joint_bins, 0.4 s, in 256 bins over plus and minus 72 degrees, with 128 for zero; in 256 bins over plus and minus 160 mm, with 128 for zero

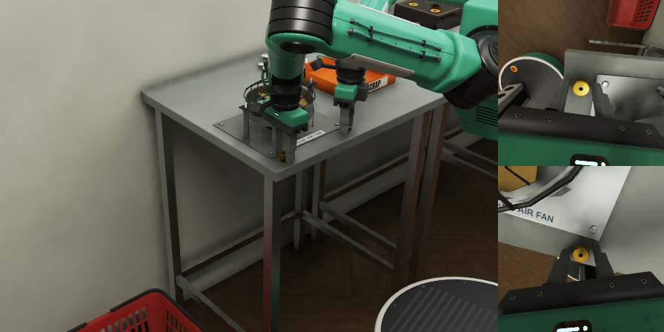R joints 92 1 -101 105 -90 79 -91, 405 122 22, 0 -1 -100, 26 -97 1, 38. L joints -47 127 25 125 97 -54 128, 452 329 21, 0 0 -100, 95 -31 0, 38. Torso joints 590. Base. Camera -287 1439 789, 52 -68 -52, -80 -60 0

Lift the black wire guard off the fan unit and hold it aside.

130 129 131 129 131 130 130 102 134 127 129 129 133 123 124 102 128 128 128 128
